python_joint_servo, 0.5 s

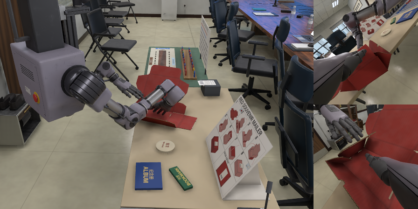R joints 37 -14 69 28 -105 -20, 529 -28 813, -57 19 -80, 60 76 -25, 29, tips 56 104 74, 30 143 97, 5 153 102, -20 146 96, -45 124 83. L joints 16 8 111 49 -98 -45, 503 177 855, 7 -14 -99, -43 89 -16, 30, tips 56 -104 75, 30 -144 97, 5 -154 101, -20 -145 98, -44 -120 88. Torso joints 396. Base. Camera -425 -1085 1664, 60 64 -47, 73 -68 1
right.servo_j([0.640, -0.240, 1.198, 0.492, -1.828, -0.349])
right.gripper.move(0.029)
right.move_thumb(0.056, 0.104, 0.074)
right.move_index(0.030, 0.143, 0.097)
right.move_middle(0.005, 0.153, 0.102)
right.move_ring(-0.020, 0.146, 0.096)
right.move_little(-0.045, 0.124, 0.083)
left.servo_j([0.280, 0.131, 1.943, 0.847, -1.707, -0.779])
left.gripper.move(0.030)
left.move_thumb(0.056, -0.104, 0.075)
left.move_index(0.030, -0.144, 0.097)
left.move_middle(0.005, -0.154, 0.101)
left.move_ring(-0.020, -0.145, 0.098)
left.move_little(-0.044, -0.120, 0.088)
torso.move(0.396)
base.move(0.000, 0.000, 0.000)

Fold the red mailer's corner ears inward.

right.servo_j([0.653, -0.244, 1.126, 0.462, -1.865, -0.312])
right.move_thumb(0.056, 0.105, 0.074)
right.move_index(0.030, 0.143, 0.098)
right.move_ring(-0.017, 0.118, 0.118)
left.servo_j([0.359, 0.239, 2.075, 0.899, -1.934, -0.615])
left.gripper.move(0.029)
left.move_index(0.030, -0.143, 0.096)
left.move_middle(0.005, -0.151, 0.105)
left.move_little(-0.044, -0.122, 0.085)
torso.move(0.395)
